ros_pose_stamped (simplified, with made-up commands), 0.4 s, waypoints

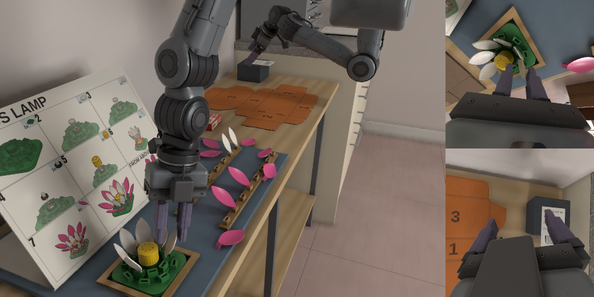R 494 -309 133, 60 -11 -79, 27 -90 33, 94. L 170 710 81, 2 24 -97, -64 -74 -19, 28. Base. Camera -158 1121 512, 43 -78 -46, -88 -48 0
right_pose: {position: {x: 0.4937, y: -0.3092, z: 0.1329}, orientation: {x: 0.928, y: 0.184, z: 0.301, w: 0.120}}
right_gripper: {position: 0.0940}
left_pose: {position: {x: 0.1698, y: 0.7095, z: 0.0812}, orientation: {x: -0.932, y: 0.341, z: 0.032, w: 0.115}}
left_gripper: {position: 0.0282}
base: {forward: 0.0000, left: 0.0000, turn_left: 0.000}

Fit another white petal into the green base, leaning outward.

left_pose: {position: {x: 0.1706, y: 0.6920, z: 0.1064}, orientation: {x: -0.929, y: 0.354, z: 0.030, w: 0.104}}
left_gripper: {position: 0.0232}
base: {forward: -0.0001, left: 0.0000, turn_left: 0.000}
